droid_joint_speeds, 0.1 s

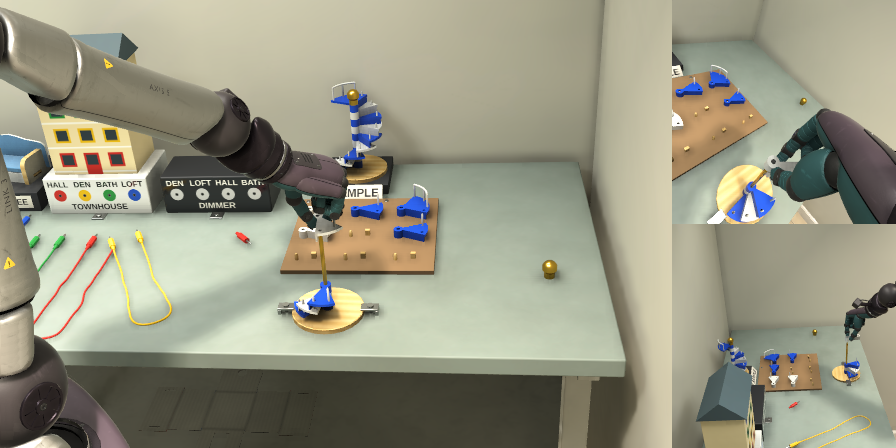R joints -18 8 -2 116 -39 20 72, 525 105 966, 13 19 -97, 94 -33 6, 0, tips 15 37 124, 16 57 125, 6 45 63, -10 42 56, -22 42 51. Torso joints 588. Base. Camera -50 -759 1549, 50 71 -50, 79 -61 -8

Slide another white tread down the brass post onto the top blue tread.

[-0.10, 0.11, -0.08, 0.03, -0.23, -0.05, 0.27, 1.00, 0.000, 0.000, 0.000, 0.000, 0.000, 0.000, 0.000, 0.000, 0.000, 0.000, 0.000, 0.000, 0.000, 0.000, 0.000, 0.000, 0.000, 0.000, 0.00]
